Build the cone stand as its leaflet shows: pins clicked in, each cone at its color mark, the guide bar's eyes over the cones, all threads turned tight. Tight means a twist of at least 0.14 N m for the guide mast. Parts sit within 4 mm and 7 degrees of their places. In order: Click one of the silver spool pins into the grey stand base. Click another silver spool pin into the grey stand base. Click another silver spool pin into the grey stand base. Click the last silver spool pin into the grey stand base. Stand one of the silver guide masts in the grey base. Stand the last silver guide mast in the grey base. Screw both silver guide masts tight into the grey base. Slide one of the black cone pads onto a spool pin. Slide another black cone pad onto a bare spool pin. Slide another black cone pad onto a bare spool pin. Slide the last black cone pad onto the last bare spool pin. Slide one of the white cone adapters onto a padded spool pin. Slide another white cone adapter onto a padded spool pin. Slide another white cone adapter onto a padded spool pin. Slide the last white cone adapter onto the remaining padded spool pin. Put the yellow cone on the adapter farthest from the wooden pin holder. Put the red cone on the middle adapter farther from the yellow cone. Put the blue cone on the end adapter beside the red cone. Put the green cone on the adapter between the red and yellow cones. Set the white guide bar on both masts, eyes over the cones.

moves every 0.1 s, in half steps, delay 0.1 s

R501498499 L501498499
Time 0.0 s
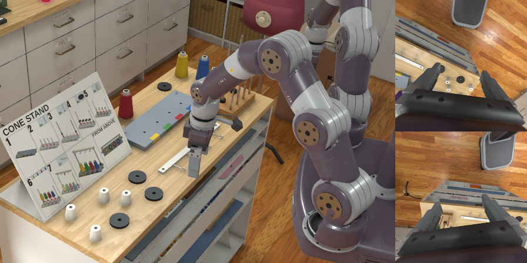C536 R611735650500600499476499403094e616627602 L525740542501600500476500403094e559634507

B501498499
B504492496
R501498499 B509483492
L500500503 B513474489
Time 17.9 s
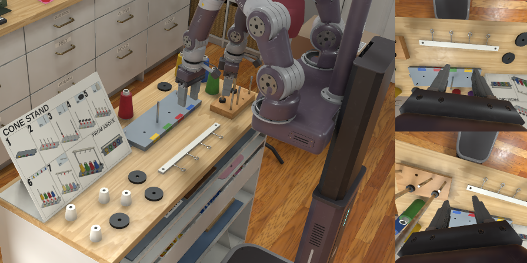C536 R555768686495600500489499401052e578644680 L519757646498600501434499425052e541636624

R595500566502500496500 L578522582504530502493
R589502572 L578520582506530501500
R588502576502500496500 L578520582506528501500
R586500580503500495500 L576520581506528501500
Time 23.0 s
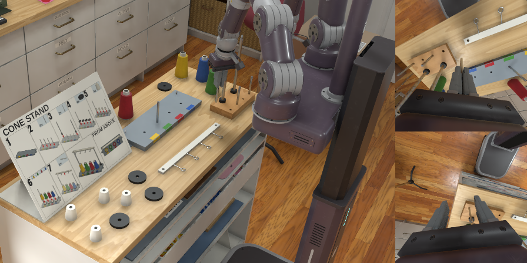C536 R605768730500600500489500401060e612644709 L543765687496600508410500456007e557649646

L400514440499474502500
L398514439500474500500
L396514438500474500500
L398514439499476502500
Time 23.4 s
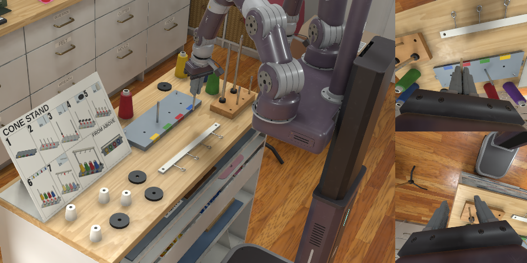C536 R605768730500600500489500401060e612644709 L522767675495600507420501440007e543650640

L400514440499476502500
L400514440499474502500
L402512441499474502500
L411512445499480502500
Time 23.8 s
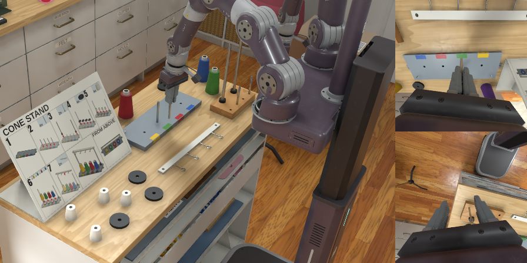C536 R605768730500600500489500401060e612644709 L500771663494600506432501426007e529654633

L423510453499488502500
L443508466499494502500
L464504478
L484500488501498503500
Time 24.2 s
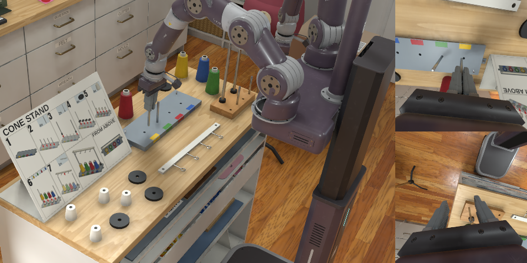C536 R604768730500600500489500401060e612644709 L484773654494600505440500420007e520659626

hold
hold
L501500498
hold
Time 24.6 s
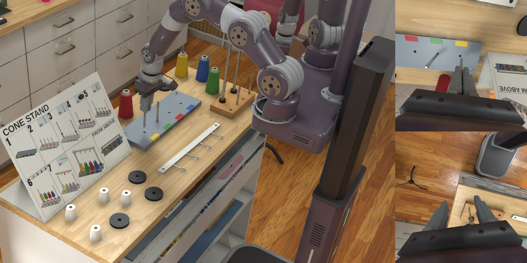C536 R605768730500600500489500401060e612644709 L482773652493600505441500419007e519659625

hold
hold
hold
L501510503
L501522507498500499500
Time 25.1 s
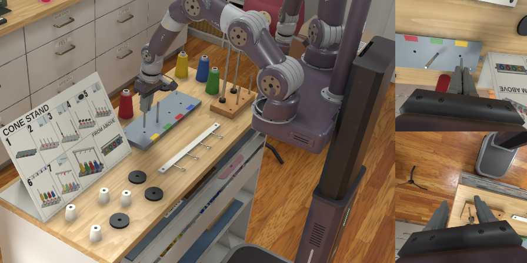C536 R604768730500600500489500401060e612644709 L482773652493600505441500419007e519660625

L502526505
L502526501
L501522498
L501518498
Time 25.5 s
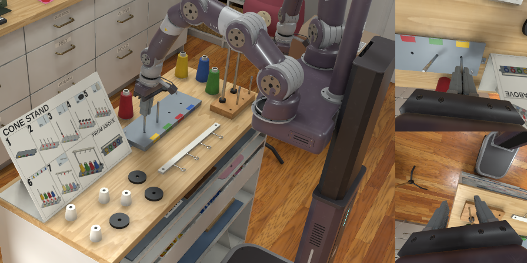C536 R604768730500600500489500401060e612644709 L482779654493600504441499419007e518664627

L501510498
hold
hold
hold
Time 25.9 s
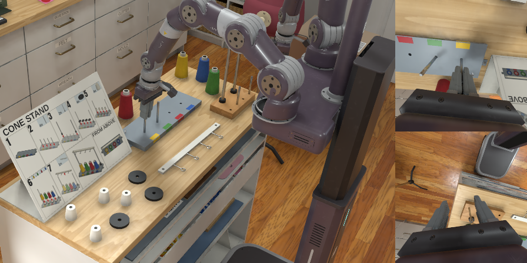C536 R605768730500600500489500401060e612644709 L482781654493600505441500419007e518666628

L499506497
L499512497
L499514497
L501516498
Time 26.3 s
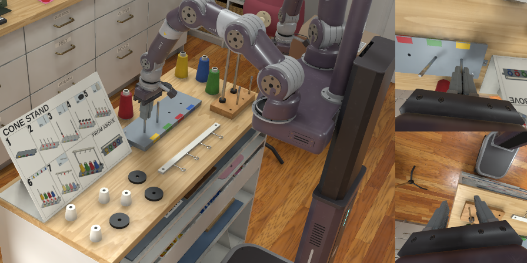C536 R605768730500600500489500401060e612644709 L482782654494600504441500420007e517667628

L499518497
L499516497
L499514497
hold
